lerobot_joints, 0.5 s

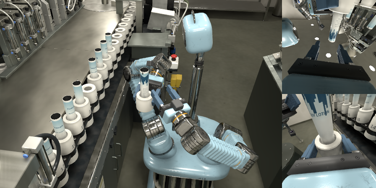R joints -21 -49 30 118 -50 73 -130, 223 -235 1010, 92 -25 -31, -27 -96 0, 75. L joints -9 63 97 59 16 70 -54, 298 -161 1114, -79 -56 24, 58 -81 0, 58. Torso joints 241. Camera 1021 -131 1650, -79 -12 -61, -15 99 0
{"right_j1.pos": -21.3, "right_j2.pos": -49.2, "right_j3.pos": 29.7, "right_j4.pos": 118.4, "right_j5.pos": -49.6, "right_j6.pos": 73.2, "right_j7.pos": -129.9, "right_grip.pos": 79, "left_j1.pos": -8.5, "left_j2.pos": 62.5, "left_j3.pos": 96.6, "left_j4.pos": 59.2, "left_j5.pos": 16.1, "left_j6.pos": 69.9, "left_j7.pos": -54.2, "left_grip.pos": 62, "t1.pos": 240.8}

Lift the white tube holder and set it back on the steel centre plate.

{"right_j1.pos": -12.7, "right_j2.pos": -49.5, "right_j3.pos": 22.6, "right_j4.pos": 109.1, "right_j5.pos": -60.0, "right_j6.pos": 80.0, "right_j7.pos": -134.3, "right_grip.pos": 69, "left_j1.pos": -9.1, "left_j2.pos": 62.4, "left_j3.pos": 96.0, "left_j4.pos": 51.2, "left_j5.pos": 16.0, "left_j6.pos": 77.4, "left_j7.pos": -52.4, "left_grip.pos": 62, "t1.pos": 240.9}
